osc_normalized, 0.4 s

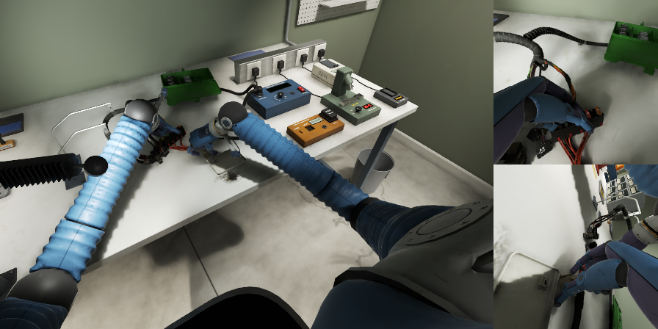R 713 -273 16, 39 -17 -91, 39 92 0, 30, tips 16 7 144, 15 71 142, 5 34 80, -9 32 70. L 858 -209 42, 11 -64 -76, -83 -48 28, 11, tips 17 -21 145, 15 -58 142, 6 -36 72, -9 -34 62. Camera 68 -47 638, 59 -37 -72, -53 -85 0

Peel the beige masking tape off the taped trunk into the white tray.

[0.000, 0.000, 0.000, 0.000, 0.000, 0.000, 0.57, -0.006, 0.017, 0.006, 0.000, -0.025, 0.000, 0.000, 0.000, 0.000, 0.000, 0.000, 0.000, 0.000, -0.001, 0.000, 0.000, 0.000, 0.000, 0.99, 0.000, 0.000, 0.000, 0.000, 0.000, 0.000, 0.000, 0.000, 0.000, 0.000, 0.000, 0.000]
